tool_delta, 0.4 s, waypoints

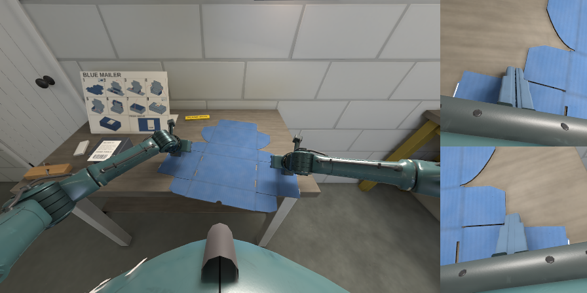R 247 495 433, 5 75 66, 100 0 -8, 0. L -162 495 523, 12 75 65, 99 -2 -16, 0. Base. Head 0 43. Camera 1350, 0 68 73, 100 0 0

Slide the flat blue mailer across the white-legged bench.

R477487486505497494501 L445489456507498491505 B500499500 E500500
